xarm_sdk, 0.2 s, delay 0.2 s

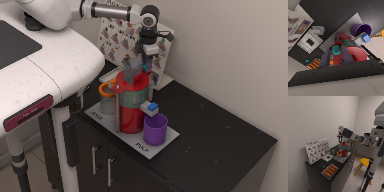R 645 -1 266, 0 0 -100, -47 -88 0, 35. Base. Camera -380 -844 1267, 58 48 -66, 67 -74 5
arm.set_servo_cartesian([645.4, -0.7, 265.5, -179.8, 0.2, -27.8])
arm.set_gripper_position(273)
base.move(0.0, 0.0, 0.0)

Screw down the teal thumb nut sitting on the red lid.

arm.set_servo_cartesian([645.6, -1.1, 265.1, -179.8, 0.2, 28.0])
